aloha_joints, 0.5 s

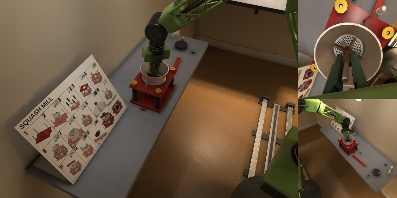R joints -15 27 106 -10 41 55, 789 166 150, 12 -8 -99, -54 -84 0, 16. Torso joints 549. Base. Camera 247 839 855, 45 -53 -72, -76 -66 1
[-0.261, 0.475, 1.853, -0.171, 0.721, 0.955, 0.16, 0.549, 0.000, 0.000, 0.000]

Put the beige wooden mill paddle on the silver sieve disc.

[-0.260, 0.486, 1.866, -0.176, 0.698, 0.961, 0.00, 0.549, 0.000, 0.000, 0.000]
